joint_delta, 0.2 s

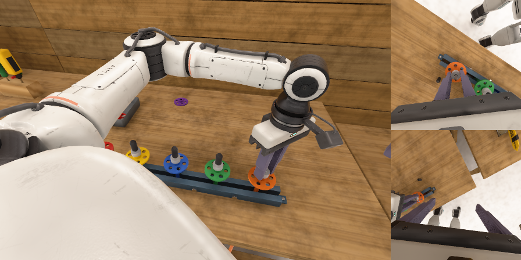R joints 118 15 -98 71 -65 98 -124, 503 -70 292, 0 0 -100, 0 -100 0, 128. L joints 93 39 -90 105 92 -91 144, 442 155 122, 0 0 -100, -98 22 0, 26. Torso joints 339. Base. Head 49 42. Camera 125 63 515, 49 56 -67, 75 -66 0

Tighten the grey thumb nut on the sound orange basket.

R502499501498501502499500 L498501506502499496211474 T498 B500500500
